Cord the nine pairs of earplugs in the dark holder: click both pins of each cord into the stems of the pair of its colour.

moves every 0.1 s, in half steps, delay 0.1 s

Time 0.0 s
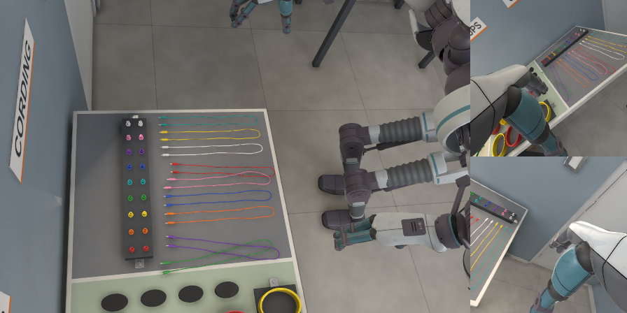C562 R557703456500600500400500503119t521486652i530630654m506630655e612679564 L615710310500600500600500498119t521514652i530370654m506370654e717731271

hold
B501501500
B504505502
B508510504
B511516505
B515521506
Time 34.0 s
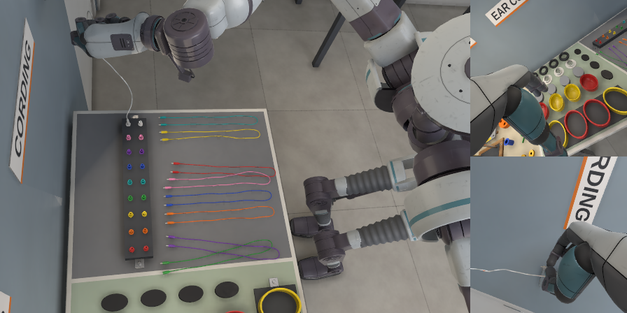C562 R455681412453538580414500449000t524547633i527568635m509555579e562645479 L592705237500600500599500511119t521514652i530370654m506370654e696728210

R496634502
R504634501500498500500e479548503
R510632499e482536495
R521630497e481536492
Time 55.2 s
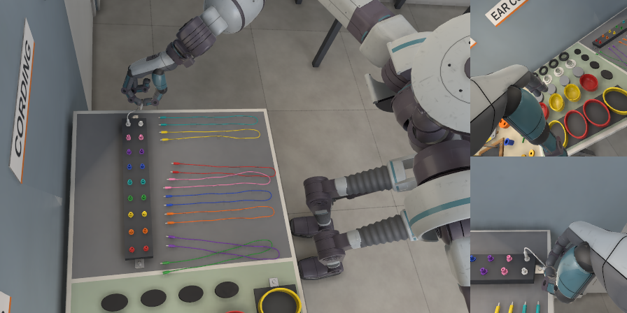C562 R480754418494590457401499512000t524547634i528567636m509555579e586696524 L593705237500600500599500511119t521514652i530370654m506370654e696728210

R498452470568470495500t501505498i501494497
R500468468575466500500t501506497i501494496m500500499
R499480466579466505500t501507497i501493496e421438416 Le502500501
R500492464580464510500t501508496i501492495e425438411
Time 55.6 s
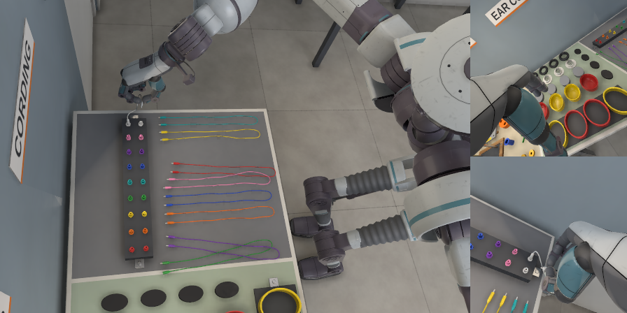C562 R480747414499600505401500488000t524546634i527567636m509556579e571684510 L592705237500600500599500511119t521514652i530370654m506370654e696728210

R503496463578464516500t501509496
R506502466578466521500
R505502467573466525500
R506502470565470525500
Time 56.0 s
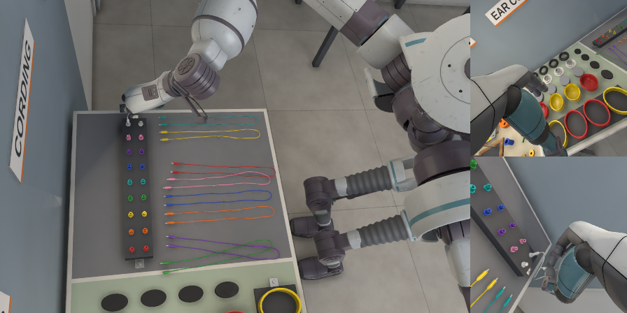C562 R480746409479582553407499464000t524547634i527567636m509555579e559675494 L593705237500600500599500511119t521514652i530370654m506370654e696728210

R505506474555474525500
R504516479543478522500e472486448
R504530486532482517500t501507496
R502536494519490511500t501508496
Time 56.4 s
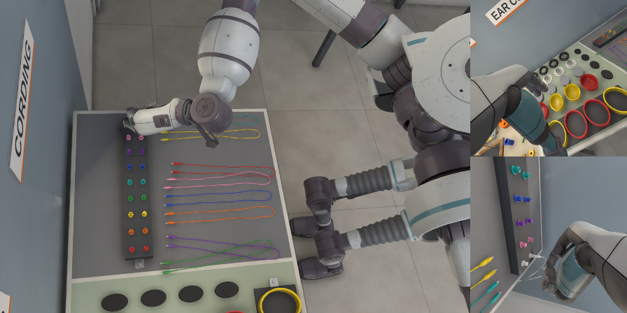C562 R480748405458556571414500449000t524547634i527567636m509555579e553672483 L592705237500600500599500511119t521514652i530370654m506370654e696727210

R501538498t501506497i501494496
R500520500t501504498i501496497
Rm500500501
hold
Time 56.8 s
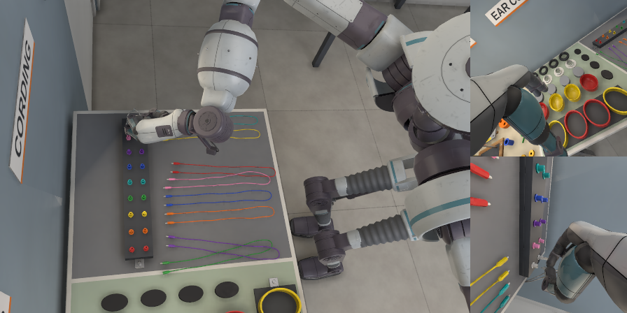C562 R480753405456553572415500448000t524547634i527567636m509555579e552675481 L592705237500600500599500511119t521514652i530370654m506370654e696727210

R500500500t500504498m500500502
hold
hold
hold
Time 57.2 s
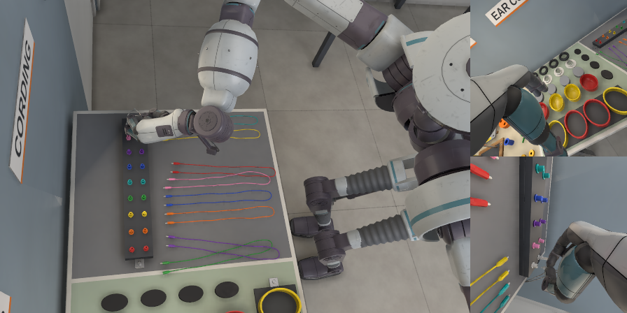C562 R480753405456553572415500448000t524547634i527567636m509555581e552675481 L592705237500600500599500511119t521514652i530370654m506370654e696727210

R501506498497500501500
R501510498
R500514500
R500512500
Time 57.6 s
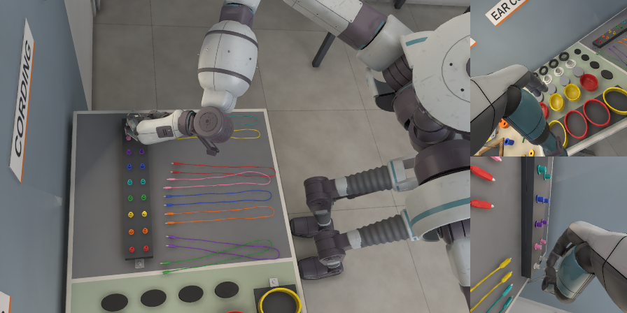C562 R480754405456554572415499448000t524547634i527567636m509555581e552676481 L593705237500600500599500511119t521514652i530370654m506370654e696727210

R500508500
Rt501505498i501495498
Ri501494497m500500499
R500502500t501506497i501493496
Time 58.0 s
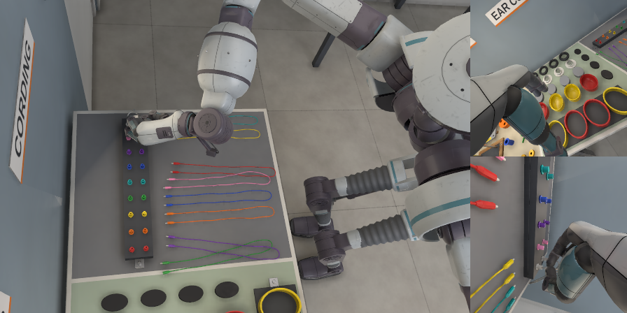C562 R480755405456554572415499448000t523547633i528568636m509555580e552676481 L593705237500600500599500511119t521514652i530370654m506370654e696727210

Rt501505498i501494497m500500498
hold
Rt502506497i502493496
Rt502507496i502492495
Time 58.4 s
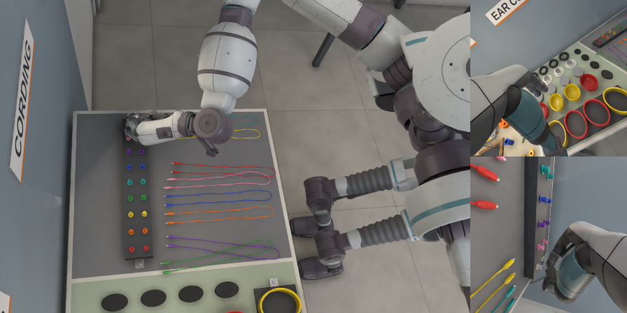C562 R480755405456554572415499448000t523547633i528568636m509555579e552676481 L593705237500600500599500511119t521514652i530370654m506370654e696727210

R500498500t502508496i502491495
R500496500i501491495
Rt501507497i501492496
Rt501505498i500494497
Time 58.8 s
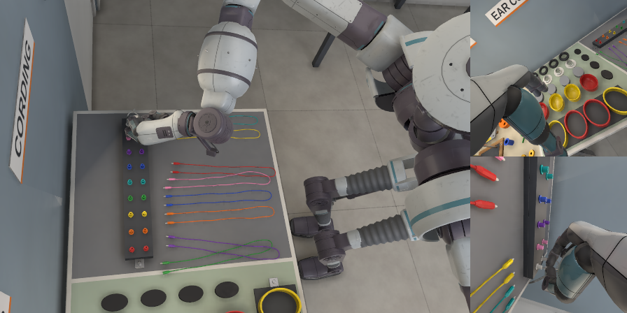C562 R480755405456554572415499448000t524547633i528567636m509555579e552676481 L592705237500600500599500511119t521514652i530370654m506370654e696727210

Rt501503498i501495497
Rm500500501
R500500500499500502500
R499498502495500504500m500500502
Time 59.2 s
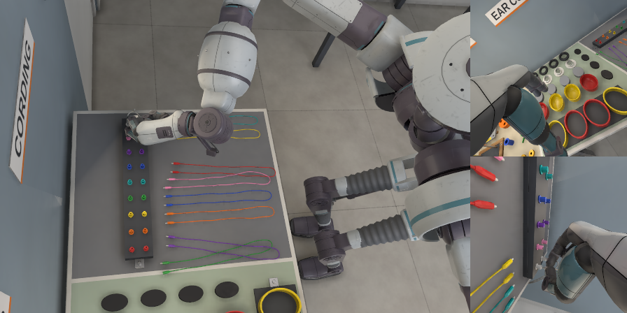C562 R480755405455554572415499448000t524547633i528567636m509555579e552676481 L592705237500600500599500511119t521514652i530370654m506370654e696727210

R501498503490500508500
R502500504487500508500
R502502504487500508500
R501500503493500507500
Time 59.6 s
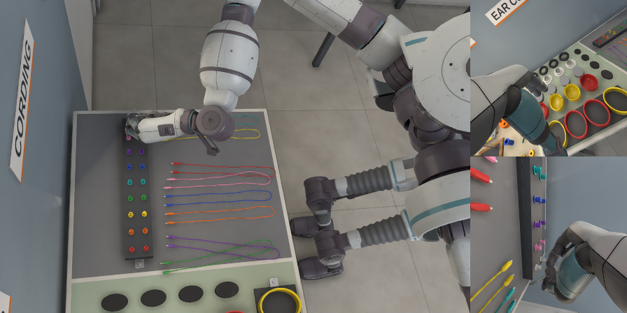C562 R480754405452557567415490448000t524547633i528567636m509555581e553678485 L593705237500600500599500511119t521514652i530370654m506370654e696727210

R499500502
hold
hold
R500504500
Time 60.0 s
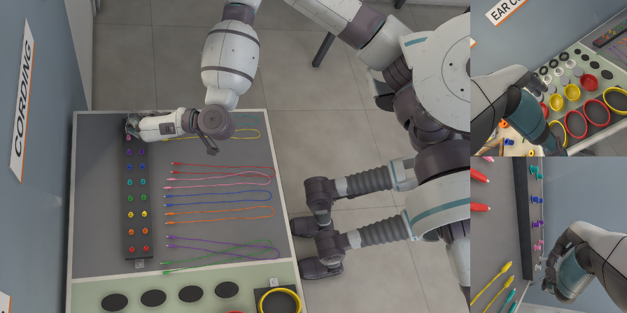C562 R480754405451557567415488448000t524547633i528567636m509555581e553678485 L592705237500600500599500511119t521514652i530370654m506370654e696727210

R500508500
R500510500
R500510500t501504499
Rt501505498m500500499
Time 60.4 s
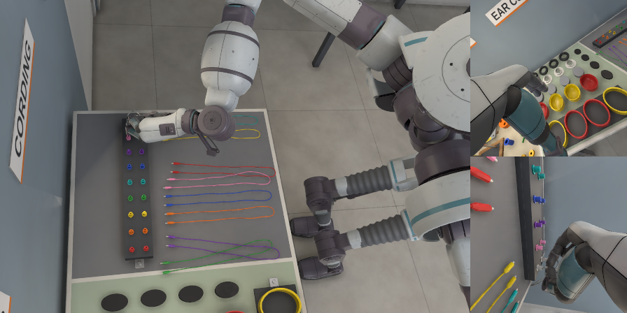C562 R480756405451557567415488448000t524547633i528567636m509555581e553679485 L593705237500600500599500511119t521514652i530370654m506370654e696727210

Rt501506498i500494497
Rt502507497i501493496
Ri501492496m500500499
Rt502511495i502489493
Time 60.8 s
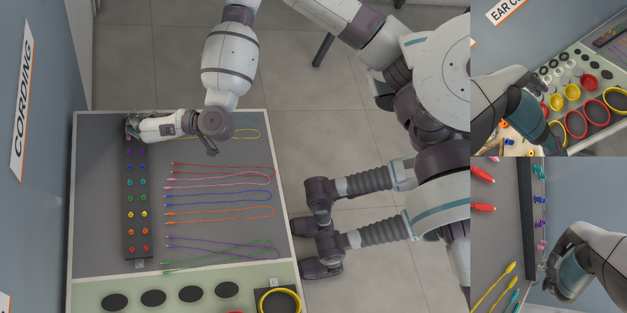C562 R480756405451557567415488448000t523547633i527567636m509555580e553679485 L593705237500600500599500511119t521514652i530370654m506370654e696727210

R500502500t504519490i504482488m500500501
Rt506527483i506474480
Rm500500501
Rt506527483m500500499
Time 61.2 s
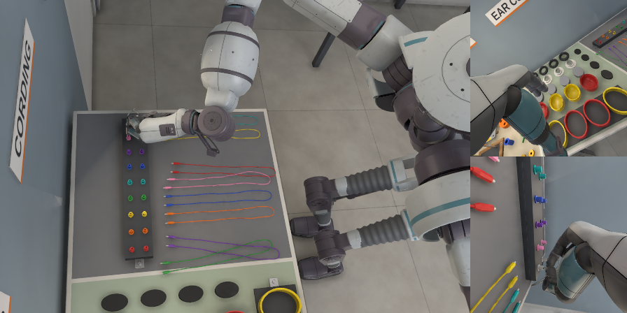C562 R480756405451557567415488448000t523548633i527568637m509555580e553679485 L593705237500600500599500511119t521514652i530370654m506370654e696727210

R500506500
R500508500i506473478
R500512500
R502514501
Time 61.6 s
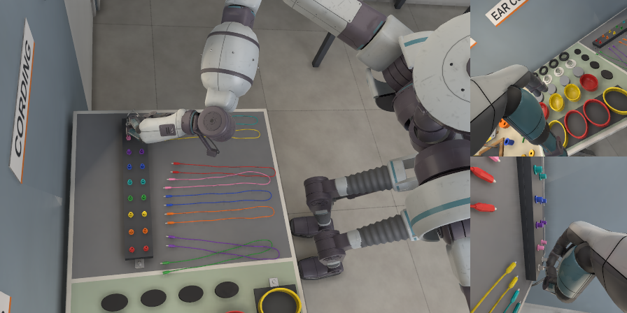C562 R480756405451556567415488449000t523548633i527568637m509555579e553680485 L593705237499600500599500511119t521514652i530370654m506370654e696727210

R500514500
hold
R501512498
hold
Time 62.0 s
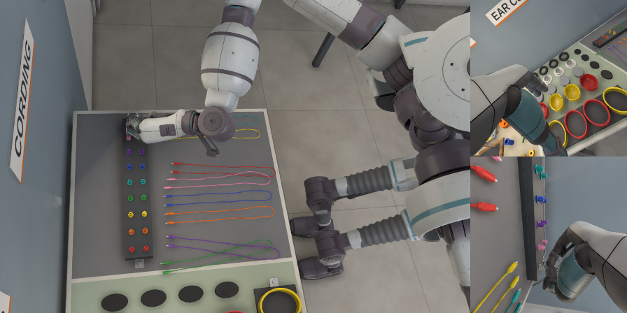C562 R480756405451556567415487449000t523549633i527568637m509555579e553680485 L593705237499600500599501511119t521514652i530370654m506370654e696727210

hold
hold
R502514497
R504518498
R504522498
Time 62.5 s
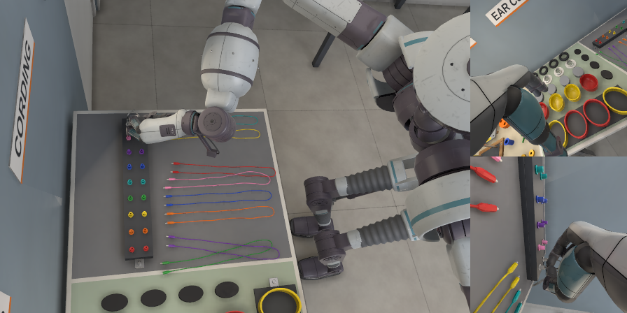C562 R480757405451556567415487449000t522549633i527568637m509555579e553680485 L593705237499600500599500511119t521514652i530370654m506370654e696727210

R504522498
R504524498
hold
R501518498
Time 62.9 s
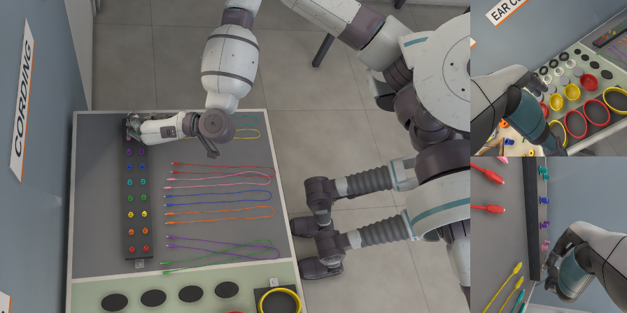C562 R481758405451556567415487449000t520550632i527568638m509555579e553681484 L593705237499600500599501511119t521514652i530370654m506370654e696727210

R501518498499498497500
hold
hold
R500510500t507519489i505478485
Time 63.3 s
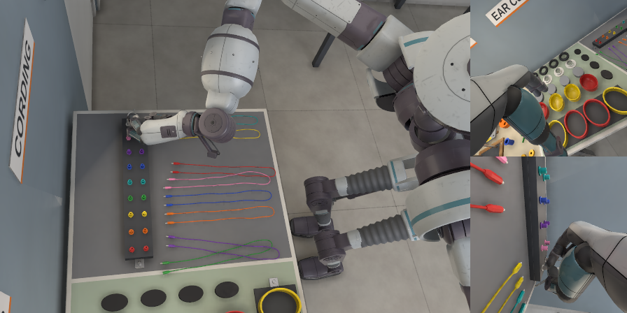C562 R481758405451557566415487448000t520550632i527568638m509555579e553681485 L593705237499600500599501511119t521514652i530370654m506370654e696727210

R502504501t502507497i501492496
R502502501t500499500i500501500
R500500500
Rt500499500
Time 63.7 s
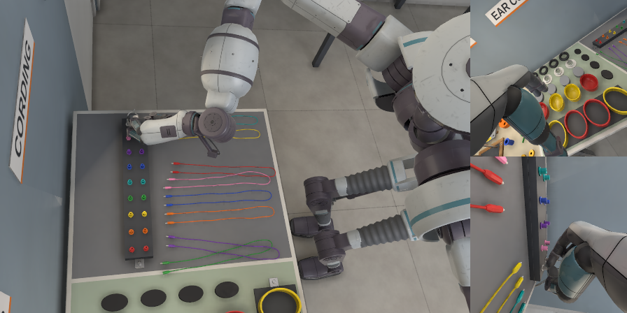C562 R481758405451557566415488448000t520549632i527569637m509555579e553680485 L593705237500600500599500511119t521514652i530370654m506370654e696727210

Rt500498500i500502500
Rt500496500i500504500
Rt501493500i499509499m500499504
Rt502495501i499505499m500499508
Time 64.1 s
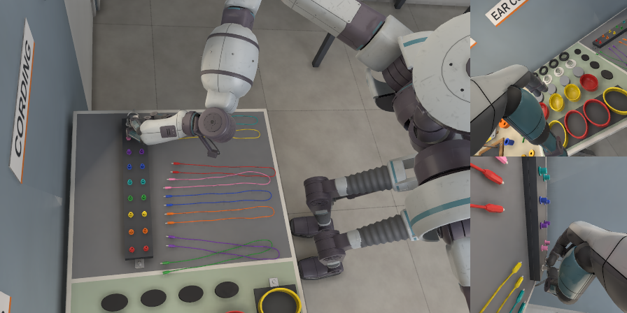C562 R481758405451557566415488448000t520545632i527573637m509555580e553680485 L592705237500600500599500511119t521514652i530370654m506370654e696727210

Rt503497501i499502499m500498509
Rt503500501i500499499m500500508
R499496502t502500500m500500506
R499492502t501503500i500497499m500501504
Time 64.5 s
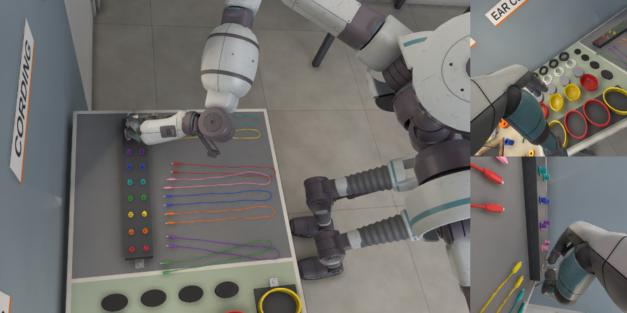C562 R480758405451557566415488448002t523542633i526575636m509554590e553680485 L592705237500600500599500511119t521514652i530370654m506370654e696727210

Rt501505500i501494500
hold
R500500500t500504500i500495500m500500501
Rt500503500i501494500
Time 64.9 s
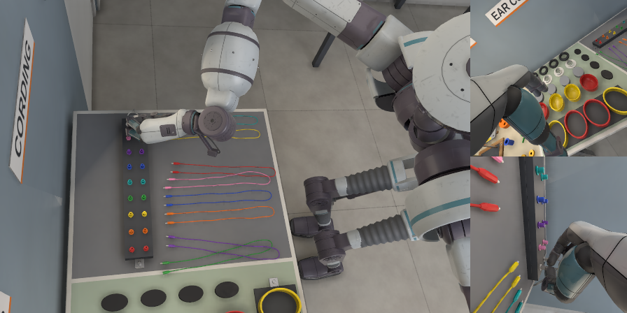C562 R480757405451557566415488448000t524547633i527570636m509554592e553680485 L593705237500600500599500511119t521514652i530370654m506370654e696727210

Rt500503500i500498500
Rt500499500i500499499
Rt501509494i502490493m500500498
Rt503519488i504481487m500499496
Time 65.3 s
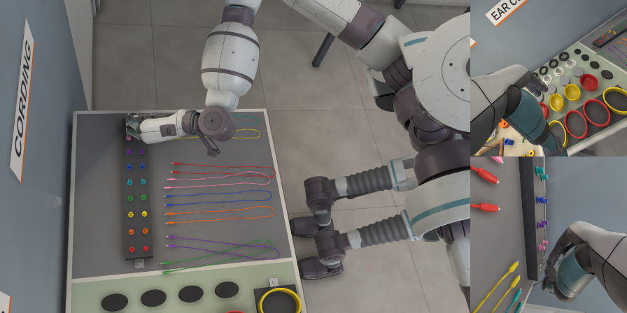C562 R480757405451557566415488448000t524548633i527568636m509554593e553680485 L593705237500600500599500511119t521514652i530370654m506370654e696727210

R502502501t505526482i506474481
R502504501t504523485i505477484m500500496
R502508501t503520488i504480487m500500496
R500512500t503519489m500500496
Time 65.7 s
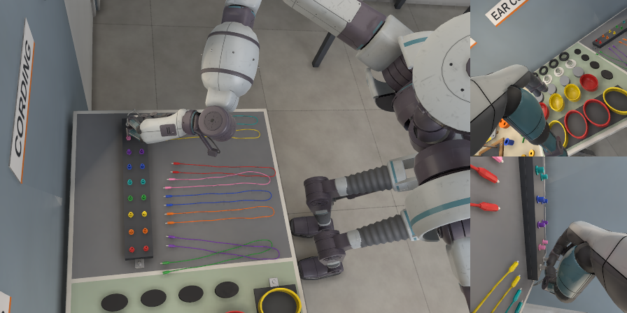C562 R480757405451557566415488448000t524548633i527568636m509554587e553680485 L593705237500600500599500511119t521514652i530370654m506370654e696727210

R503516499t504522487i505478485m500500496
R503518499t505523485i506475482m500500496
R502518501t505525483i506473480m500500496
Rm500500496
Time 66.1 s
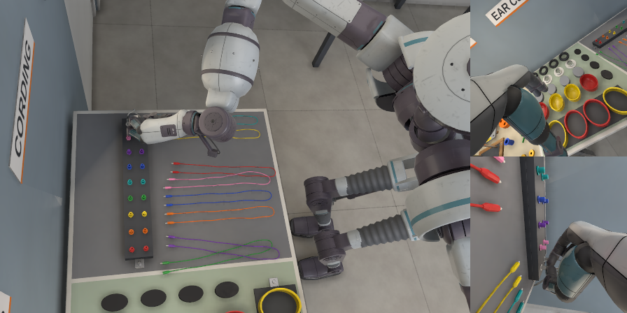C562 R481757405451557566415487448000t523549633i527569637m509554582e553680485 L593705237499600500599501511119t521514652i530370654m506370654e696727210

Rm500501497
Rt506525483
R502516501t504520488i505479486
R500510500t501507497i501492496
R500504500t500499500i501500500m500499501
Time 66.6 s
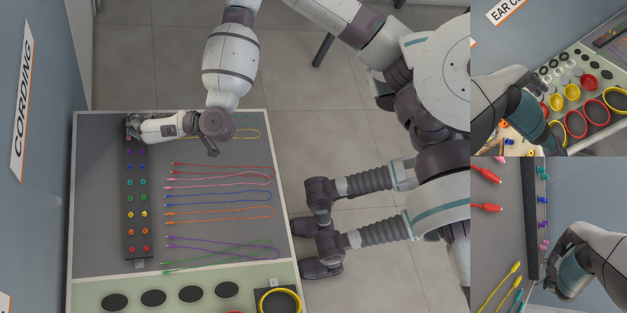C562 R481757405451557566415487448000t523549633i527569637m509555580e553680485 L593705237500600500599500511119t521514652i530370654m506370654e696727210

R500502500i500501500
Rt500498500
R501498503i499502500
R502494501
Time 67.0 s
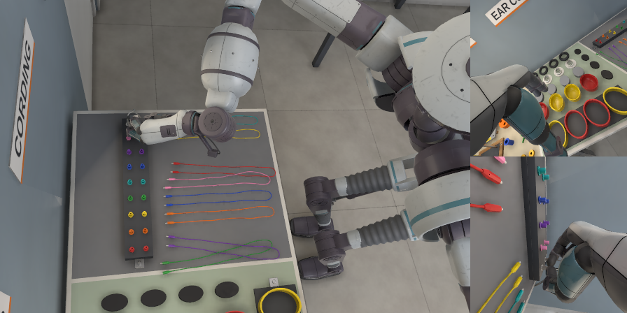C562 R481757405451557566415488448000t523547633i527570637m509554580e553680485 L593705237500600500599500511119t521514652i530370654m506370654e696727210

R502484497t500497500i499504500
R506470492500502500500i499504500
R512456482495510497500t501498500m500500503
R518452473487520494500i500500499m500500507
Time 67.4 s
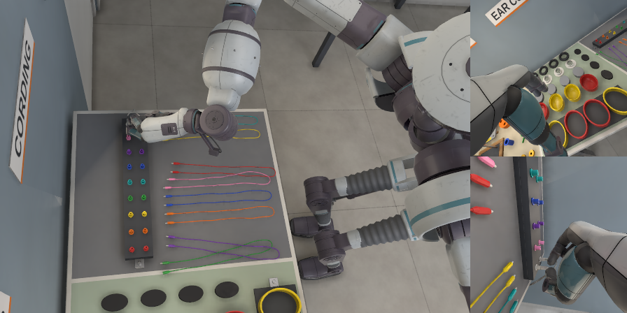C562 R482752404453558567414488450000t523545633i526574637m509554581e553677485 L592705237500600500599500511119t521514652i530370654m506370654e696727210

R521466466475538488500m500500508
R524486461464552485500m500500508
R527500460457562488500i500499499m500501506e471524447
R530502460452566492500e476500446 Le498502499
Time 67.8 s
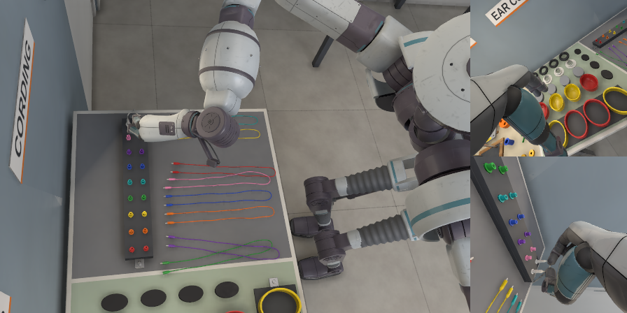C562 R488748396481577561402488484000t523544633i527573636m509554591e549679476 L593705237500600500599500511119t521514652i530370654m506370654e696728210

R532502459451568498500e484472448 Le502496501
R532492459451570505500e492440451 Le506494502
R538502461452570511500e496444456
R537500460454568518500e500444461
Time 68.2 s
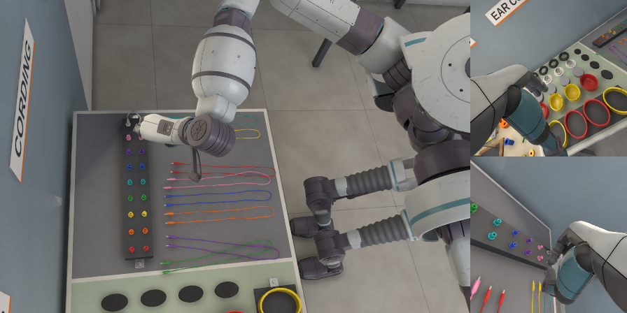C562 R496749386502594533408489537000t523545633i527573635m509554592e547671467 L593705237500600500599500511119t521514652i530370654m506370654e696727210

R537502460458568523500e500446457
R538504461459568528500e496470459
R541504457465568534500e493476450
R542512456470568538500e489482435
